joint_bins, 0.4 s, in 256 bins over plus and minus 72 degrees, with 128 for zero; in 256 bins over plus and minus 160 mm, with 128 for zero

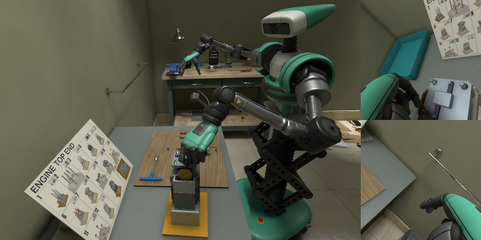R joints 92 68 -67 113 76 -78 35, 507 -245 321, 0 1 -100, 98 17 1, 96, tips 15 -13 123, 23 104 125, 6 106 125, -10 40 66, -22 39 59. L joints 30 65 1 94 41 -90 38, 499 553 245, -1 0 -100, -75 -66 1, 5, tips 18 -32 107, 18 -60 108, 6 -45 62, -10 -42 56, -22 -42 51. Torso joints 280. Base. Camera 504 1062 646, 5 -89 -44, -100 -4 -4

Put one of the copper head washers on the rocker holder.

128 128 128 128 128 128 128 255 128 128 128 128 128 128 128 128 128 128 128 128 128 128 128 126 128 129 128 128 129 129 0 127 128 128 128 128 128 128 128 128 128 127 127 128 128 128 128 128 128 128
